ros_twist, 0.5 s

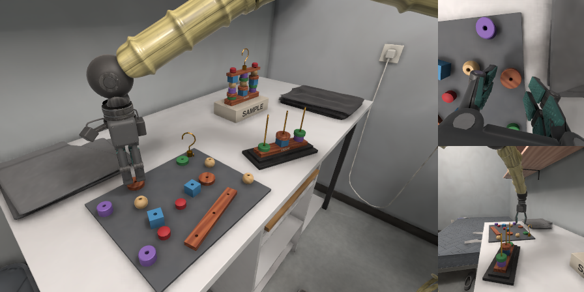R 882 101 843, -1 0 -100, 82 -57 -1, 60. Camera 457 412 1204, 41 -75 -52, -87 -49 1

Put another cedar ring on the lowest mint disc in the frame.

twist: {linear: {x: -0.002, y: -0.003, z: -0.024}, angular: {x: 0.00, y: 0.00, z: 0.00}}
gripper: {position: 0.060}
